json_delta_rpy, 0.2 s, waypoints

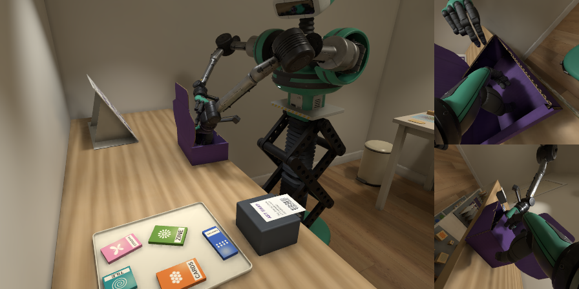R 427 -172 96, 49 40 -78, -10 91 40, 68, tips 15 5 125, 23 87 125, 6 89 126, -10 40 66, -21 39 60. L 477 -25 19, 13 -3 -99, 16 99 -1, 42, tips 15 -18 125, 24 -75 126, 6 -75 125, -10 -40 66, -22 -39 59. Base. Camera 858 893 475, -40 -83 -39, -90 43 1

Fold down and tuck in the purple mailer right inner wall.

{"right": {"position": {"x": 2.3, "y": 8.0, "z": -9.9}, "rotation": {"roll": 0.8, "pitch": 2.3, "yaw": 0.2}, "grip": 0.73, "thumb": {"thumb_x": 0.1, "thumb_y": -0.1, "thumb_z": 0.0}, "index": {"index_x": 0.8, "index_y": 4.9, "index_z": 0.0}, "middle": {"middle_x": 0.1, "middle_y": -0.3, "middle_z": 0.1}, "ring": {"ring_x": -0.8, "ring_y": 0.1, "ring_z": -0.5}, "little": {"little_x": 0.3, "little_y": 0.0, "little_z": 0.1}}, "left": {"position": {"x": -2.2, "y": 2.4, "z": -8.6}, "rotation": {"roll": 1.0, "pitch": 0.0, "yaw": -0.4}, "grip": 0.45, "thumb": {"thumb_x": 0.1, "thumb_y": -0.1, "thumb_z": 0.0}, "index": {"index_x": 2.2, "index_y": -2.0, "index_z": 0.9}, "middle": {"middle_x": 0.0, "middle_y": 0.1, "middle_z": 0.0}, "ring": {"ring_x": 0.0, "ring_y": 0.0, "ring_z": 0.1}, "little": {"little_x": 0.1, "little_y": 0.4, "little_z": -0.4}}}
